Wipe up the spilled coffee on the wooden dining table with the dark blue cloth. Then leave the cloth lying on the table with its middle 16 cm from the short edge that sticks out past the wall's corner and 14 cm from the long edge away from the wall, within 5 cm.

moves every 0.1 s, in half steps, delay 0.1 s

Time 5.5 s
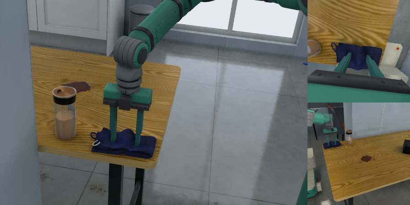C529 R488672497500600500599500485058e543567570

R501504502500500500490
R501504502500500500490
R501504502500500500490
R501504502500500500490
R500504500500500500490
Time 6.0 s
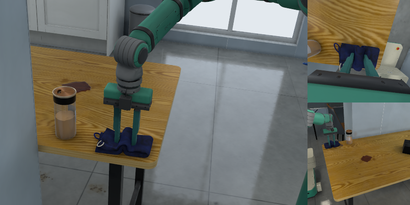C529 R488672498499600500599500485032e543567570

R502504499500502500490
R502504499500500500490
R501504502499500498490
R501506502499500498490
R501506502502500499490
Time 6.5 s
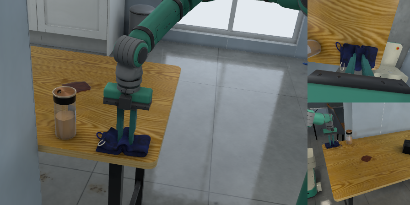C529 R488672497500600499599500485020e543567570

R502506499502500499490
R502506499500500500491
R501506502500500500491
R501504504500500500491
R497496517
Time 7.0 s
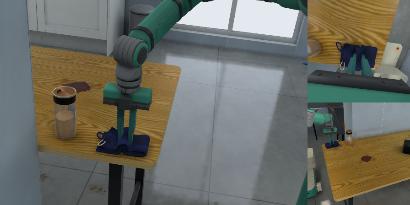C529 R488672497500600500599500485018e543567570

R490488536501500502500
R481486558
R473488575502502503500
R467492587503502505500
R461496596505500504500
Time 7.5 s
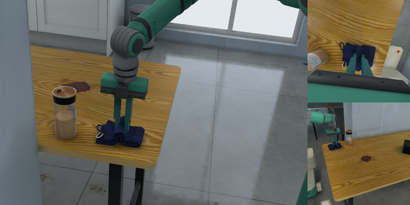C529 R482669513498600501599502484017e549562575

R455500595505500504500
R449500592503500505500
R441498588504500507500
R433498583504500507500
R427500578504500507500
